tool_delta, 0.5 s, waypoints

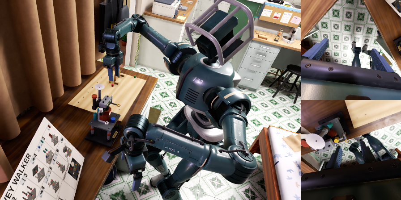R -96 613 937, 10 99 -5, 41 1 91, 47. L 25 638 414, 0 100 0, -37 0 93, 110. Base. Camera 930, 9 62 78, 99 -15 0

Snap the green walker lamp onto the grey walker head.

R543670584501511522479 L500500500500500500500 B500500500
